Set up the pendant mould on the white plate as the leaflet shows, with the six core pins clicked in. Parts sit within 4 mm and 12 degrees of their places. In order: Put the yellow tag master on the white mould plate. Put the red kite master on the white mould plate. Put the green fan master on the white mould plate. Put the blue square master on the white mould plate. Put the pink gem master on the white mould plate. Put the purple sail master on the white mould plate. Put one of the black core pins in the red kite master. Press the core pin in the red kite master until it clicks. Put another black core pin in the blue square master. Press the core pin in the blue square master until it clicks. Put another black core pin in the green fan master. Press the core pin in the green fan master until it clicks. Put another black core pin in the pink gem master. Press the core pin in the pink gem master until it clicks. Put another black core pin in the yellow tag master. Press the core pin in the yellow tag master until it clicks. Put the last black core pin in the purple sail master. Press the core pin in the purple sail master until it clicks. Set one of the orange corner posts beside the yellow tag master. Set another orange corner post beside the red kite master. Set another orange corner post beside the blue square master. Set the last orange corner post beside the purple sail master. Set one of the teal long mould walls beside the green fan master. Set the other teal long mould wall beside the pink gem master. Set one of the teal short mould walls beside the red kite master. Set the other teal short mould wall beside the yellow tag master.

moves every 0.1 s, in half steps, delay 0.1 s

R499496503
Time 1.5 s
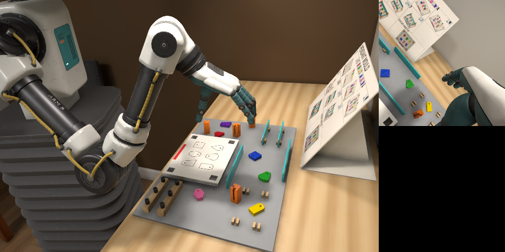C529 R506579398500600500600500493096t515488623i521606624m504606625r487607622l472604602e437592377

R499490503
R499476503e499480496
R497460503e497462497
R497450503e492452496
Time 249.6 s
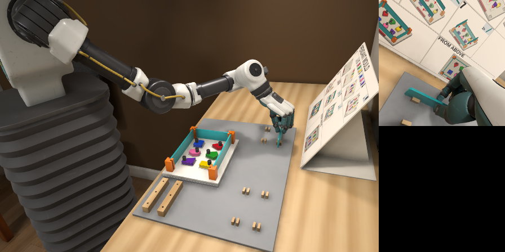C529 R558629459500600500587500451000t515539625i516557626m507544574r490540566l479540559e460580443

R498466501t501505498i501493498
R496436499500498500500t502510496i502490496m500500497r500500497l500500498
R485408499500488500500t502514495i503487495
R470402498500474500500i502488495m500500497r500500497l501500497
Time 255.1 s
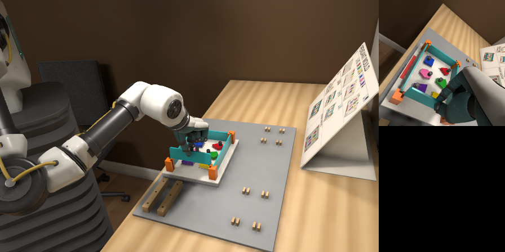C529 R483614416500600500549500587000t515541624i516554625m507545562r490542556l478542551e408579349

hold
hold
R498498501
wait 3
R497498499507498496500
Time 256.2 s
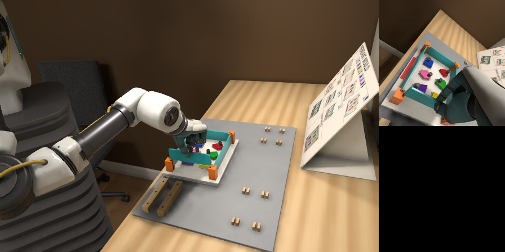C529 R482614415503600507548493587000t515541624i516554625m507545562r490542556l478542551e407573342

R499504504
R499504504
R501506502
R500508500
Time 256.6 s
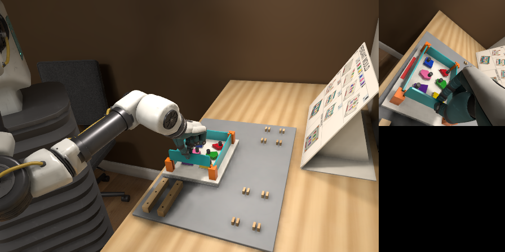C529 R482615415504600507548492587000t515541624i516554625m507545562r490542556l478542551e406574342

R499510503
hold
R499502503
hold
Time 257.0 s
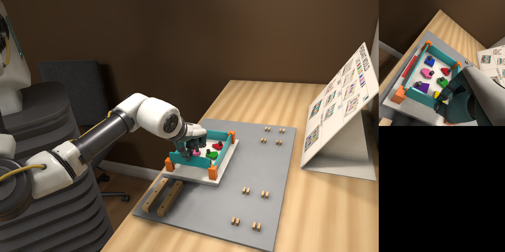C529 R482617415504600507548492587000t515541624i516554625m507545562r490542556l478542551e405575343

hold
R501508502
R501518502
R499524504
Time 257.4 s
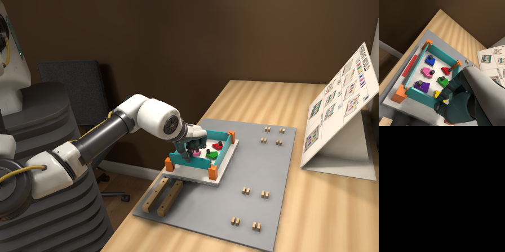C529 R482619415504600507548492587000t515541624i516554625m507545562r490542556l478542551e405576344

R497522505
R499522503
R499520503
R499512503
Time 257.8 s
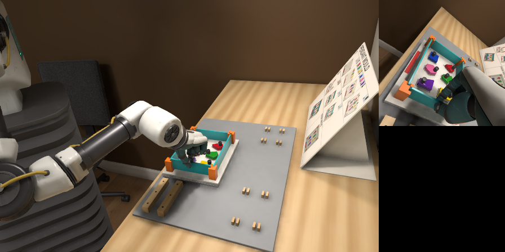C529 R482624415504600507548492587000t515541624i516554625m507545562r490542556l478542551e403580347

R499504503
hold
hold
Rt501506498i501493498
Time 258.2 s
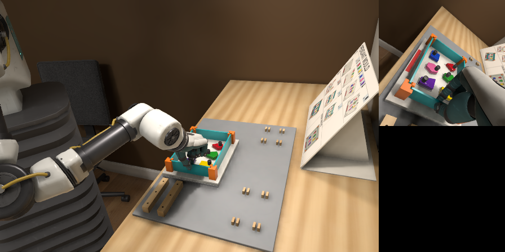C529 R482625415504600507548492587000t515541624i516554625m507545562r490542556l478542551e402581348

Rt500499500i500499500
Rt500498500i500502500
Rt500496500i499504500
Rt500494500i499506499m500500502r500499502l500499501
Rt500494500i499506499m500497504l501497503
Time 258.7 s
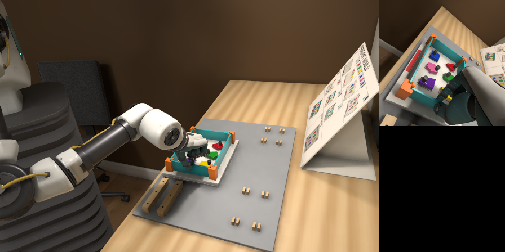C529 R482625415504600507548492587000t515538624i516557626m507545562r490542556l478542551e402581348

Ri499503500m500499505r500499506l500499504
Ri500501500m499499507r500499504l500499503
Rm499500506l500501504
Rm500501504r500500502l501499504
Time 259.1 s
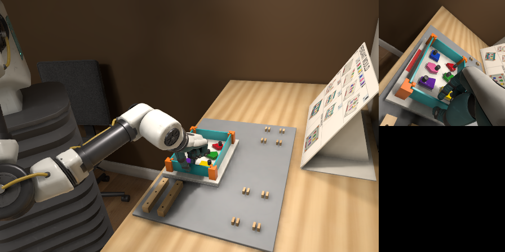C529 R482625415504600507548492587005t514532624i515562625m507544568r490540561l478540555e402581348

Rm500500502r500500502l501499504
Rm500500502r500500502
Rr500500502
Rm500500502r500500502
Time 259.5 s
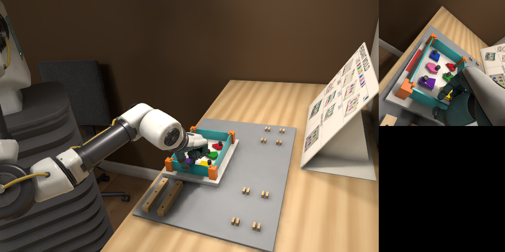C529 R482625415504600507548492587005t515532624i516561625m506543572r490540564l479539559e402581348

hold
R501490502t500490500i499509500
R501466502t500484500i499515500
R506442500
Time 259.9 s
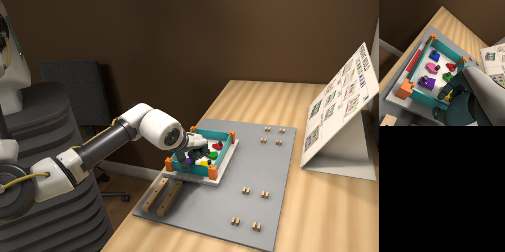C529 R482624415504600507548492587008t515530624i516563625m506543574r490540566l479539560e402581348

R523426494i500508500
R540420488
R545414489
R543420490
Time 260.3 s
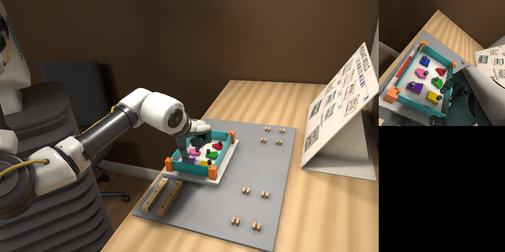C529 R486612413504600507548492587028t514517624i515576625m506543574r490540566l479539560e410571342

R545450489
R543480490
R528496495
hold
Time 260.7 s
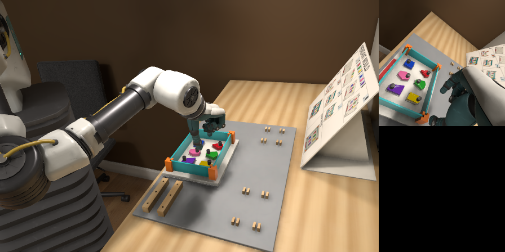C529 R495601411504600507548492587029t514516624i515577625m506543574r490540566l479539560e418565341

hold
hold
hold
hold
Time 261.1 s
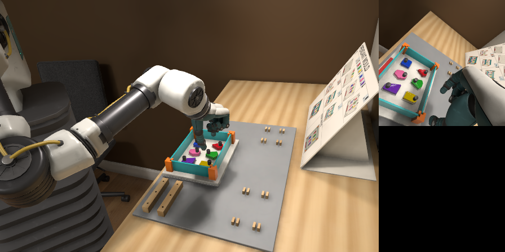C529 R497601410504600507548492587029t514516624i515577625m506543574r490540566l479539560e418566342

hold
hold
hold
hold
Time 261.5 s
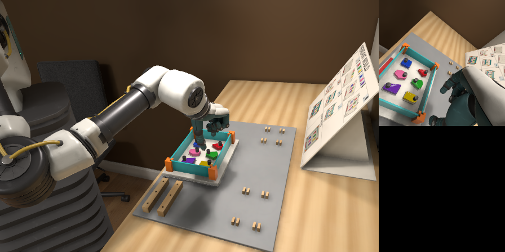C529 R497601411504600507548492587029t514516624i515577625m506543574r490540566l479539560e418566342

hold
hold
hold
hold
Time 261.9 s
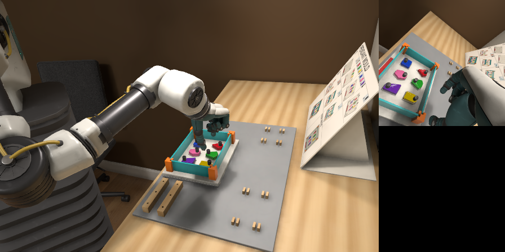C529 R497601411504600507548492587029t514516624i515577625m506543574r490540566l479539560e418566342

done
